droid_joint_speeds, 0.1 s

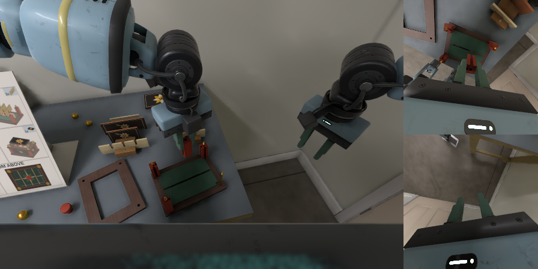R joints 118 57 -114 121 -84 79 -67, 373 -264 156, 0 1 -100, 78 62 0, 34. L joints 119 17 -110 107 -74 72 -64, 380 38 173, 0 1 -100, 55 -84 -1, 20. Torso joints 514. Base. Head 0 50. Camera 93 0 541, 64 0 -76, 0 -100 0

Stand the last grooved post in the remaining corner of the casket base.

[0.00, 0.00, 0.00, 0.00, 0.00, 0.00, 0.00, 0.70, -0.17, -0.68, 0.08, -0.25, -0.07, -0.09, 0.46, 1.00, 0.000, 0.000, 0.000, 0.00, 0.00, 0.00]
